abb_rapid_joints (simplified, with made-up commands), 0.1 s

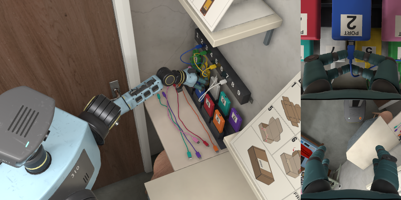R joints 150 29 -103 96 144 -103 -23, 330 -81 565, 0 0 -100, 0 100 0, 112, tips 19 -66 131, 19 66 131, -19 66 131, -19 -66 131. L joints -28 17 70 97 49 -38 -108, 226 762 181, 59 68 -44, -76 65 -1, 6, tips 19 11 107, 19 -11 108, -19 -6 108, -19 4 107. Torso joints 851. Base. Camera 502 -124 1240, -34 50 -80, 87 49 -6
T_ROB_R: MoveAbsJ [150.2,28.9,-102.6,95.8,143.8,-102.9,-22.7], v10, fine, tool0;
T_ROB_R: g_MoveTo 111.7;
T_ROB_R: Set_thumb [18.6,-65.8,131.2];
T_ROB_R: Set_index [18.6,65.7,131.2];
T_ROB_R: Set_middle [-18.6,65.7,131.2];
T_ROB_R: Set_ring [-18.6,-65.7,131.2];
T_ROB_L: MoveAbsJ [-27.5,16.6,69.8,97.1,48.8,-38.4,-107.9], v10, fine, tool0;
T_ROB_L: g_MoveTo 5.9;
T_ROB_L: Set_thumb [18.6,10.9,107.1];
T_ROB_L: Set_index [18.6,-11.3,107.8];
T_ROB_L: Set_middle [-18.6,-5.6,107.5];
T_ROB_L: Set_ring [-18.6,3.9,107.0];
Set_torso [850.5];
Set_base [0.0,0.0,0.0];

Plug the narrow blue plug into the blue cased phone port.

T_ROB_L: MoveAbsJ [-27.5,16.4,69.5,96.7,48.9,-37.9,-108.2], v20, fine, tool0;
T_ROB_L: g_MoveTo 0.4;
T_ROB_L: Set_thumb [18.6,-0.9,97.6];
T_ROB_L: Set_index [18.6,6.2,92.0];
T_ROB_L: Set_middle [-18.6,9.8,92.8];
T_ROB_L: Set_ring [-18.6,-10.7,92.9];
Set_base [0.0,0.1,0.0];
